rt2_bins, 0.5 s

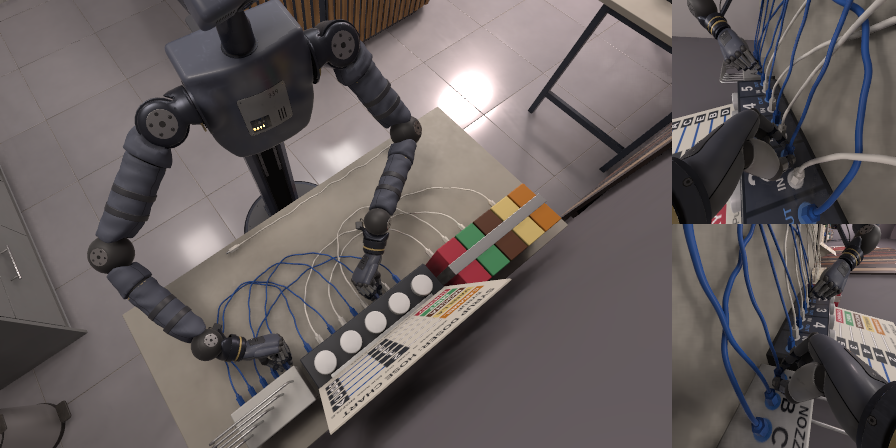R 625 -279 916, 75 10 -65, -13 99 0, 3, tips 17 35 124, 17 60 126, 7 45 63, -11 43 56, -22 42 51. L 595 33 916, 74 7 -67, -10 100 0, 4, tips 16 -33 124, 16 -58 125, 7 -45 63, -10 -43 56, -22 -41 51. Base. Camera 717 -152 1937, -34 18 -92, 52 85 -2

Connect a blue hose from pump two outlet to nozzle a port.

0 117 127 141 128 126 124 219 127 119 129 127 136 129 128 127 131 129 127 131 128 126 131 117 129 141 128 128 128 219 128 136 129 127 118 129 128 129 132 128 129 131 128 129 130 128 128 128
